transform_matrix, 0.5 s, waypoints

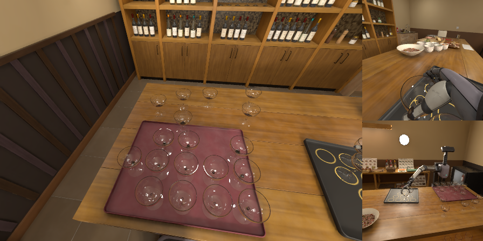R 525 -690 1031, 69 6 -72, 8 -100 -1, 81, tips 10 -11 103, 19 91 101, 4 90 103, -11 86 102. Base. Camera 130 7 1498, 68 9 -72, 13 -99 0
matrix: 0.715 0.077 0.695 0.525 0.047 -0.997 0.062 -0.690 0.697 -0.012 -0.717 1.031; gripper: 0.081; thumb: 0.010 -0.011 0.103; index: 0.019 0.091 0.101; middle: 0.004 0.090 0.103; ring: -0.011 0.086 0.102
base: 0.000 0.000 0.000

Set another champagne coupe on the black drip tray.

matrix: 0.714 0.077 0.695 0.528 0.049 -0.997 0.061 -0.686 0.698 -0.010 -0.716 1.065; thumb: 0.012 -0.020 0.099; index: 0.018 0.098 0.099; middle: 0.004 0.098 0.101; ring: -0.010 0.098 0.097
